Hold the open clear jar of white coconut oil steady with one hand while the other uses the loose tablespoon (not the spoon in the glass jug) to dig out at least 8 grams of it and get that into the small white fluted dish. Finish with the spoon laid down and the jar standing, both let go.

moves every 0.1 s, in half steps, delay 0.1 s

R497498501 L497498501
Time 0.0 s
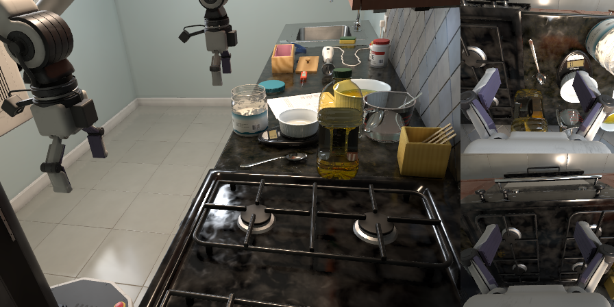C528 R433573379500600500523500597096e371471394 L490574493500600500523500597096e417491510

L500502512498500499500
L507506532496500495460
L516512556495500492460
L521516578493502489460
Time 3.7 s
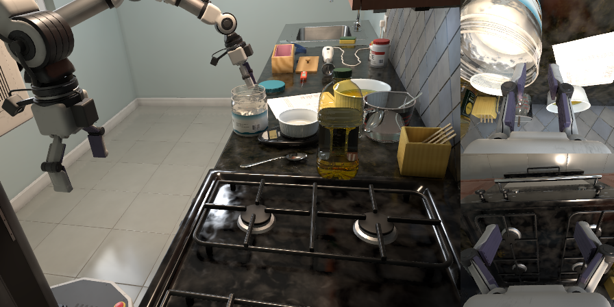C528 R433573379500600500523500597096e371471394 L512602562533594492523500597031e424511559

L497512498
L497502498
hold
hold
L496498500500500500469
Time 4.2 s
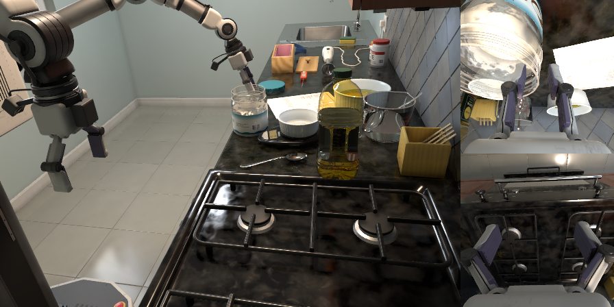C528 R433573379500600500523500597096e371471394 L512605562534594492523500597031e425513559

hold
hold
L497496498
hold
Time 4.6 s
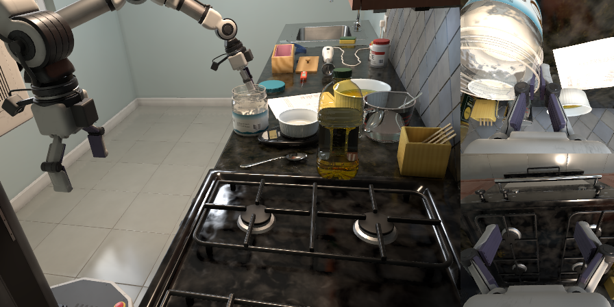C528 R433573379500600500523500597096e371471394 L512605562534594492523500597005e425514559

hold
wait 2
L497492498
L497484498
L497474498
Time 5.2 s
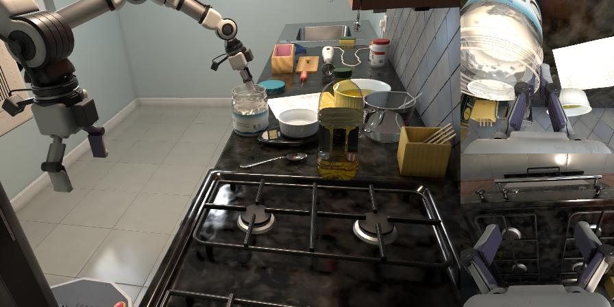C528 R433573379500600500523500597096e371471394 L512605562533594493523499597005e425513559

L495462497
L492460498
L492460498
L494470499
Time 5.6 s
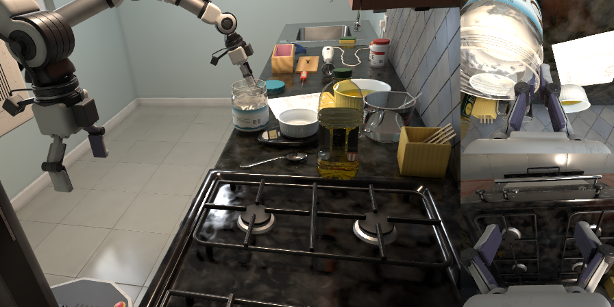C528 R433573379500600500523500597096e370471394 L512599562533594493523499597005e424510559

hold
hold
hold
hold
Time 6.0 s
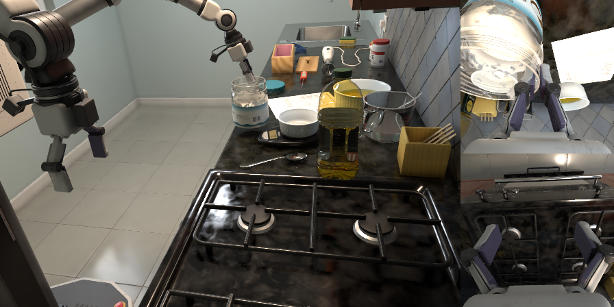C528 R433573379500600500523500597096e371471394 L512597562534594493523499597005e423509559

L492490498496500500500
hold
L491484495
L491474488
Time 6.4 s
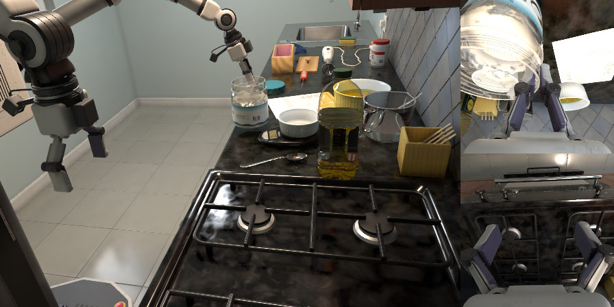C528 R433573379500600500523500597096e370471394 L512597562534594492523500597005e423509560

L487462474
L483456458
L479456437
L478462415
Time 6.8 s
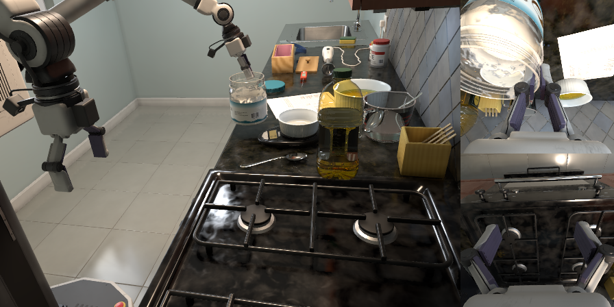C528 R433573379500600500523500597096e371471394 L510591556534594493523499597005e421504558

L479472402496500502500
L481478394
L485484391
L490488387
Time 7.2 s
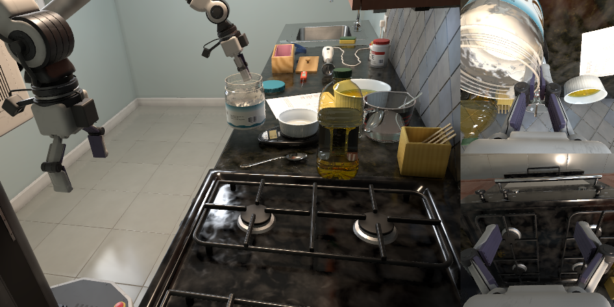C528 R433573379500600500523500597096e371471394 L507587536534594493523499597005e420496547

L490490383
L490492383
L493492382
L495492383
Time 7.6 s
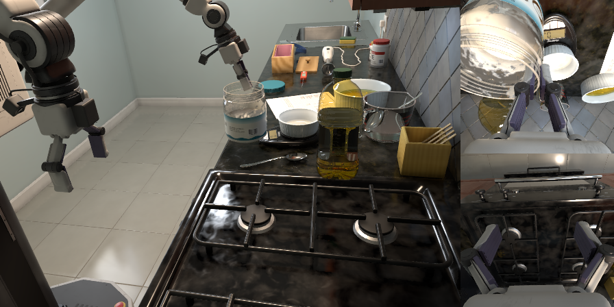C528 R433573379500600500523500597096e371471394 L507586512533594493523499597006e421493529

L495494383
L496494381
L495494383
L495492383
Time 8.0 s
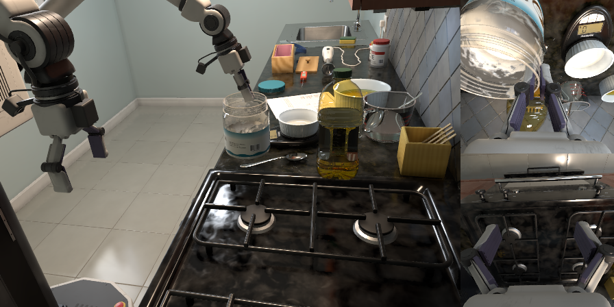C528 R433573379500600500523500597096e371471394 L507586488533594493523499597006e420496510

L495494383
L494496385
L495498390
L497500396
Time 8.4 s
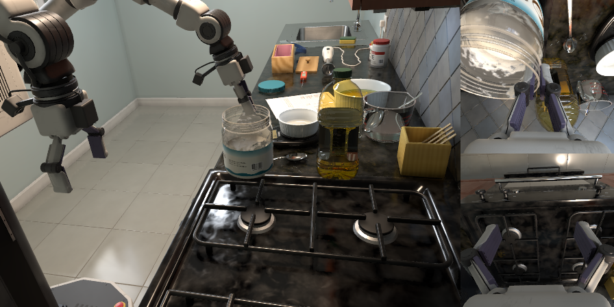C528 R433573379500600500523500597096e370471394 L506586464533594493523499597006e419503495

L495506406
L496512416
L495518437
L496526463
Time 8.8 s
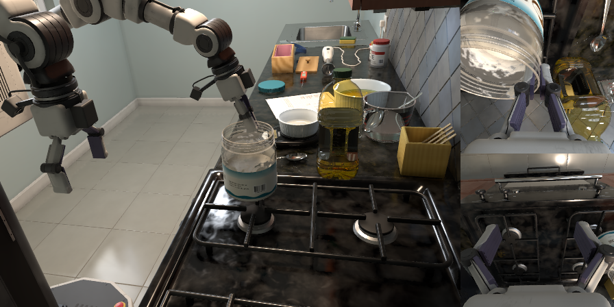C528 R433573379500600500523500597096e370471394 L506589445533594493523499597005e419515484

L496528484
L497526498
L495518504
L495510504
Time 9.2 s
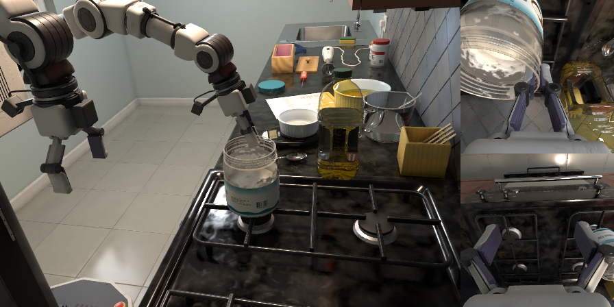C528 R433573379500600500523500597096e370471394 L507596441533594492523500597005e420523481

L494504503
hold
hold
hold
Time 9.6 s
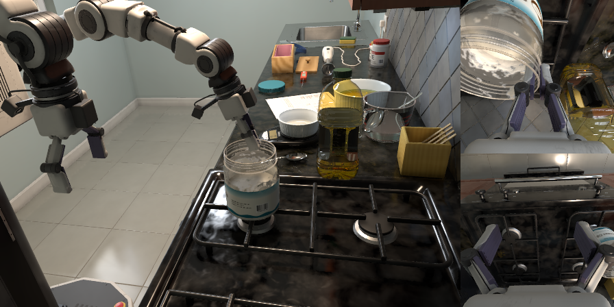C528 R433573379500600500523500597096e370471394 L507598441534594492523500597005e420524481

hold
R504500509503508499500 L495498504500500500524
R512502519508516498500
R521504527514524496500 L495496504
R530504532516528496500 L498488503
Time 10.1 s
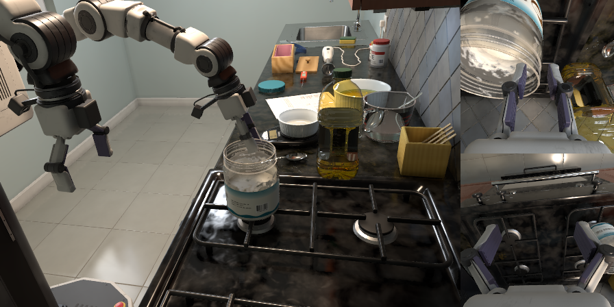C528 R435574381501600504530496595096e372472394 L506597441534594493523499597030e421524481

R534504534518532497500 L497470505
R531506537520534498467 L495454509499498502503
R531504537520534498500 L494452526500496504500
R531504537520534498460 L495462548500492507503
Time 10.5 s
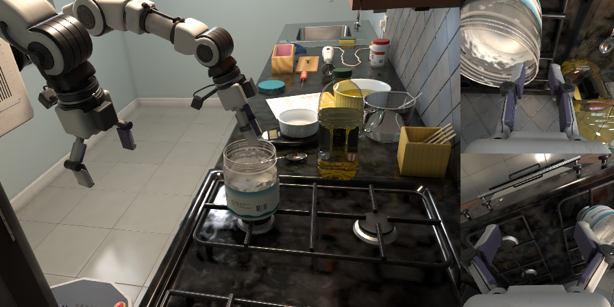C528 R442575388504599516551484584092e375475394 L507591442533594493522500598033e420521482

R534504536520534498460 L497488572502488513500
R534504536522534499471 L498514590503484515500
R536504537522534499500 L500534598501482517500
R534506536522534499500 L500544598501482517500
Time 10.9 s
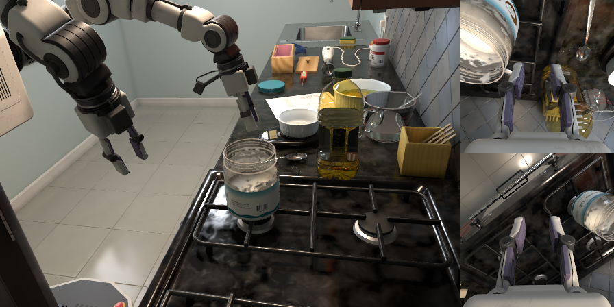C528 R450576395510595528570473566032e379479395 L507590457525597496513501599036e422516488

R532506535522534499500 L498552594501482517500
R532504535523534500500 L497558591503484515500
R532504535523532500500 L497562584503486515500
R532504535522532502500 L496570574502486513500
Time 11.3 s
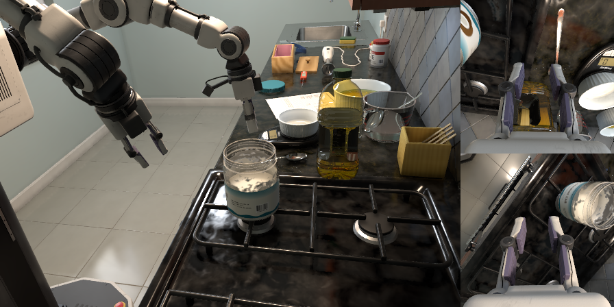C528 R457578403517591539583465543032e383483396 L508602476514599499501501600036e427520498

R534504534522532502500 L496572554502490508500
R534504534524534503500 L495574536501494505500
R534504534524532503500 L496562519
R532504533524532503500 L494546506
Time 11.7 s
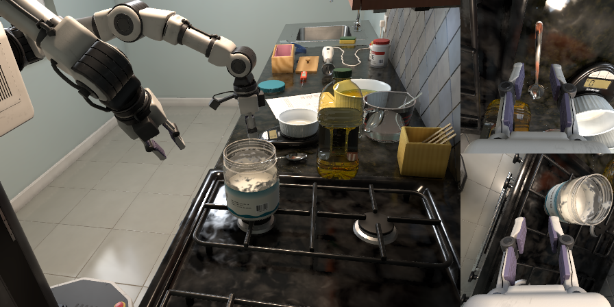C528 R465579410525584548591463517032e387487397 L508617486507600500494500600036e432531504

R532504533526532504500 L496522500
R531504534526532504500
R532502533526530504500
R532504533526530504500
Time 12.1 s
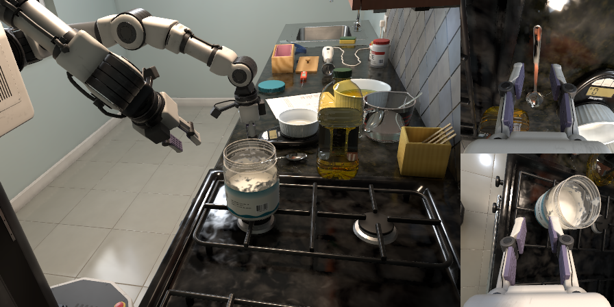C528 R472580417534576555593466490032e390491400 L508622486507600500494500600036e432537504

R534504534527530505500
R534504534527530505500
R532504533527530505500
R532504533527530505500
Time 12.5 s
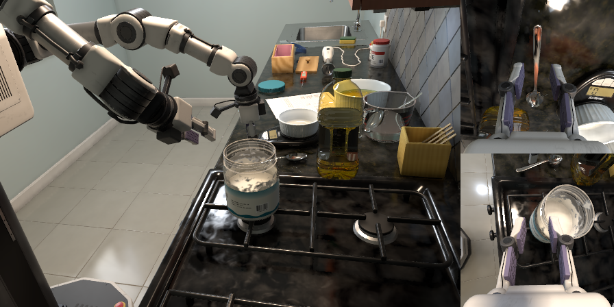C528 R480582424543567560590474464032e393496402 L508622486507600500494500600036e432537504

R532504533526528506500
R532504533526528506500
R531504530529526506500
R529504529527526505500
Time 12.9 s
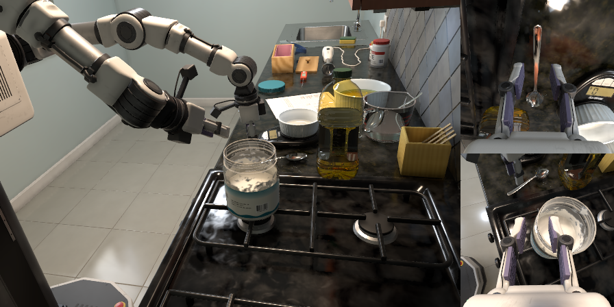C528 R487583431552558562581487443032e396501406 L508622486508600500494500600036e432536504

R523502523523522504500
R515500518517516503500
R506500510511508502500
R501500503
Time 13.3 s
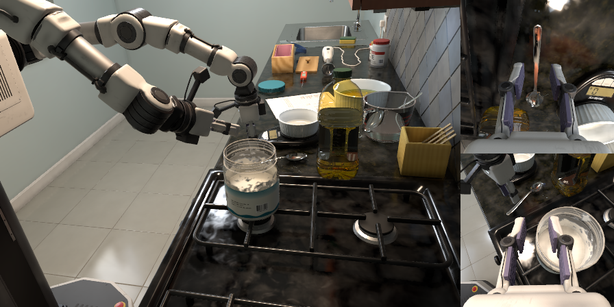C528 R492584436559551563573500432032e399505409 L508622486507600500494500600036e432536504

R498498499
hold
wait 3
R494496499 L492498502
hold
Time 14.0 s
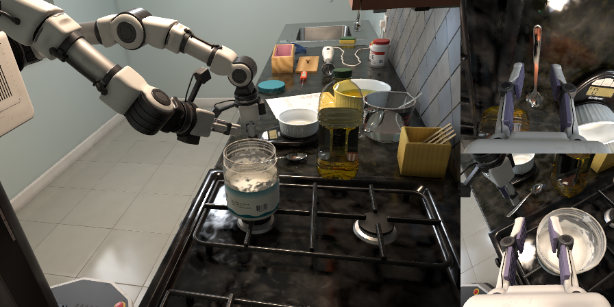C528 R492584436559550563573500432032e399506409 L508622486507600500494500600036e432536504

R494496499
hold
hold
hold
R498512503 L496512500500500500494
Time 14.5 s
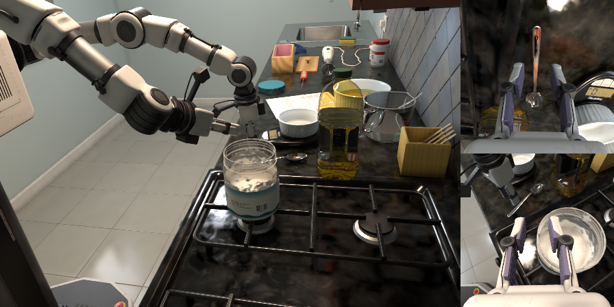C528 R492584435559550563573500432032e399505409 L507622486507600500494500600036e432536504

R501526505 L494526499502500501492
R507540509500502500500 L494542499
R508546507 L497548498
R505540508 L494548499
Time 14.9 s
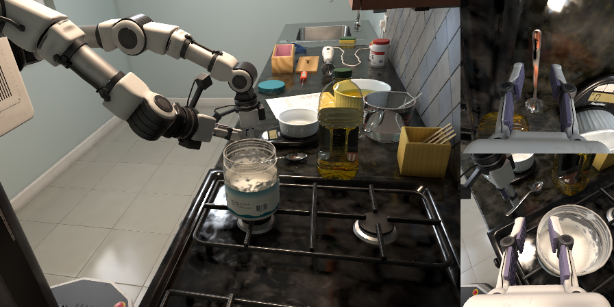C528 R493588437559550563573500431032e400509409 L507627486507600501494499600036e433542504

R501528505 L494538499
R498514503 L494524499
R497504501498500499468 L491518499
L492508502
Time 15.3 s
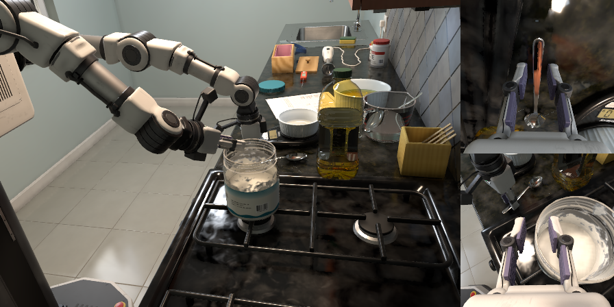C528 R494595438559550563572500431032e402515410 L508636486506600501494499600028e432552504

L492506502
hold
hold
L492506502500498500490
